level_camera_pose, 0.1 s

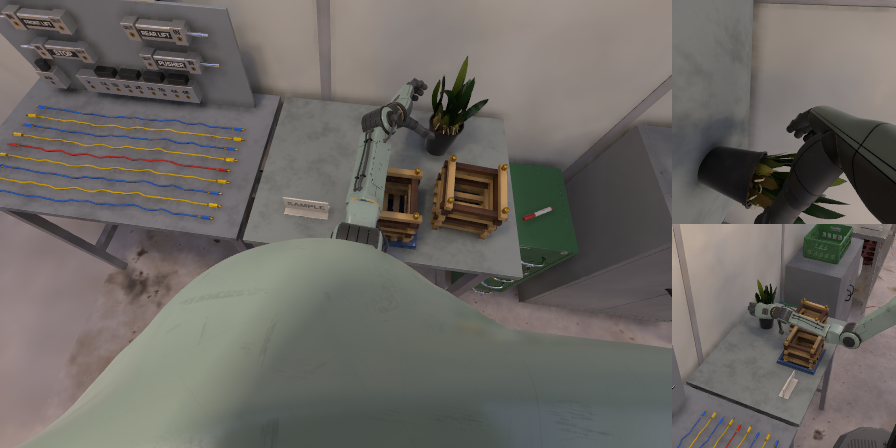R 269 708 718, 84 51 17, -17 -5 98, 115, tips 20 -22 142, 27 134 144, 5 135 145, -17 135 140. Base. Camera 878, 0 90 44, 100 0 0
R567677429584551517483495598115t500500500i500500500m500500500r500500500 B500500500

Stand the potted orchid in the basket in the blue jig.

R568678430
